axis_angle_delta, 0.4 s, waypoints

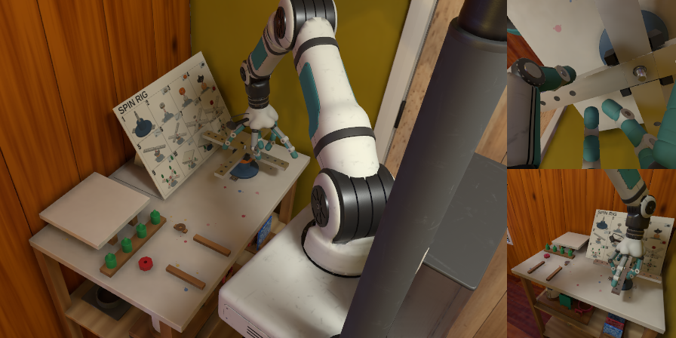R 509 -381 102, -18 -2 -98, 31 -95 -3, 35, tips 0 -40 147, 109 -35 131, 12 17 146, -10 13 146, -112 -36 129. Base. Camera -114 534 952, 44 -62 -65, -78 -62 7

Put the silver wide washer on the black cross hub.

position: -0.1 0.0 2.4; rotation: 0.61 0.46 -0.65 0.1; gripper: 3.6; thumb: 0.0 0.1 -0.1; index: 0.2 -0.1 -0.2; middle: 0.0 0.0 0.0; ring: 0.0 0.0 0.0; little: 0.0 0.0 0.0
base: 0.0 0.0 0.0
